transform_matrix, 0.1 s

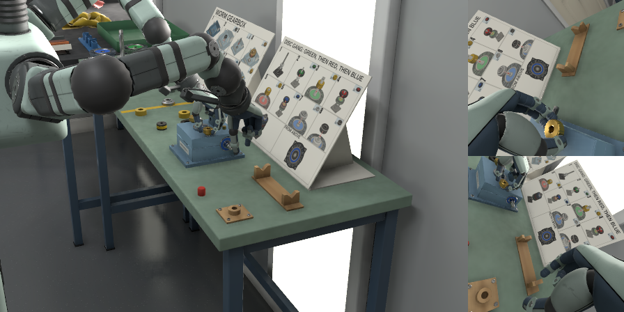R 449 -311 172, 0 0 -100, 82 58 0, 20, tips 13 16 105, 13 62 105, 5 37 62, -9 34 55. L 488 -18 92, -1 0 -100, -86 51 1, 19, tips 14 -22 104, 20 -54 106, 5 -54 105, -8 -35 48. Base. Camera -51 -1400 695, 37 83 -42, 92 -40 1
right matrix: -0.575 0.818 -0.002 0.449 0.818 0.575 -0.004 -0.311 -0.002 -0.004 -1.000 0.172; gripper: 0.020; thumb: 0.013 0.016 0.105; index: 0.013 0.062 0.105; middle: 0.005 0.037 0.062; ring: -0.009 0.034 0.055
left matrix: -0.511 -0.860 -0.007 0.488 -0.860 0.511 0.001 -0.018 0.003 0.006 -1.000 0.092; gripper: 0.019; thumb: 0.014 -0.022 0.104; index: 0.020 -0.054 0.106; middle: 0.005 -0.054 0.105; ring: -0.008 -0.035 0.048
base: 0.000 0.000 0.000

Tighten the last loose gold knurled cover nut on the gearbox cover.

right matrix: -0.575 0.818 -0.002 0.449 0.818 0.575 -0.005 -0.312 -0.003 -0.004 -1.000 0.172; index: 0.013 0.063 0.105; ring: -0.009 0.034 0.054
left matrix: -0.826 -0.563 -0.002 0.488 -0.563 0.826 -0.003 -0.018 0.004 -0.001 -1.000 0.093; gripper: 0.004; thumb: 0.014 -0.039 0.099; index: 0.019 -0.045 0.103; middle: 0.005 -0.049 0.103; ring: -0.008 -0.035 0.047
